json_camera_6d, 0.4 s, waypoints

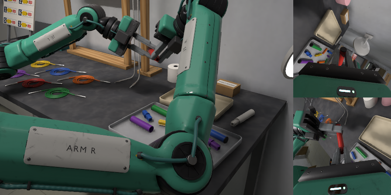R 32 -114 790, -49 45 75, 86 38 33, 12. L 16 -139 858, 87 49 3, 47 -82 -31, 18. Camera 435, -1 -89 -45
{"right": {"position": [0.032, -0.114, 0.790], "rotation": [0.134, -0.808, 0.573, 0.862, 0.380, 0.335], "gripper": 0.012}, "left": {"position": [0.016, -0.139, 0.858], "rotation": [0.128, -0.281, 0.951, 0.474, -0.825, -0.308], "gripper": 0.018}}

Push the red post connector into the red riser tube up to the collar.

{"right": {"position": [0.032, -0.110, 0.782], "rotation": [0.143, -0.817, 0.559, 0.863, 0.380, 0.334], "gripper": 0.000}, "left": {"position": [0.018, -0.134, 0.848], "rotation": [0.149, -0.277, 0.949, 0.475, -0.822, -0.315], "gripper": 0.000}}
